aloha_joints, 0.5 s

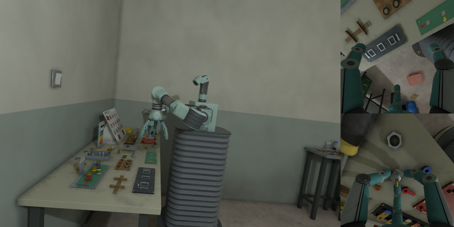R joints 78 77 -94 85 -117 88 63, 417 -558 23, -1 0 -100, -16 99 0, 34, tips 0 -25 146, 22 13 146, -22 13 146. L joints 91 73 -69 122 -131 139 -92, 366 371 234, 0 0 -100, 0 -100 0, 142, tips 0 82 147, 71 -41 147, -71 -41 147. Torso joints 341. Base. Camera 359 1463 488, -7 -99 -11, -99 5 11
[1.582, 1.269, -1.198, 2.126, -2.286, 2.424, -1.606, 1.00, 0.000, 0.082, 0.147, 0.071, -0.041, 0.147, -0.071, -0.041, 0.147, 1.357, 1.345, -1.643, 1.485, -2.046, 1.538, 1.100, 0.24, 0.000, -0.025, 0.146, 0.022, 0.013, 0.146, -0.022, 0.013, 0.146, 0.341, 0.000, 0.000, 0.000]

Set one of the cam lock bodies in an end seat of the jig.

[1.582, 1.269, -1.198, 2.127, -2.286, 2.424, -1.606, 1.00, 0.000, 0.082, 0.147, 0.071, -0.041, 0.147, -0.071, -0.041, 0.147, 1.357, 1.345, -1.643, 1.485, -2.046, 1.538, 1.100, 0.12, 0.000, -0.015, 0.146, 0.014, 0.008, 0.146, -0.014, 0.008, 0.146, 0.341, 0.000, 0.000, 0.000]
